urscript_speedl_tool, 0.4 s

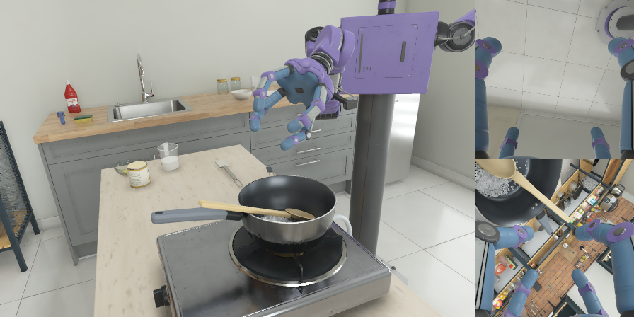R 65 199 664, -60 50 -62, -50 -84 -21, 90, tips 0 -55 179, 54 0 179, 0 54 179, -55 0 179. L 1126 50 861, 0 100 0, -97 0 26, 195, tips 0 110 179, 110 0 179, 0 -110 179, -110 0 179. Camera 531, -2 38 93, 100 6 0

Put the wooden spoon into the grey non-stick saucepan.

halt
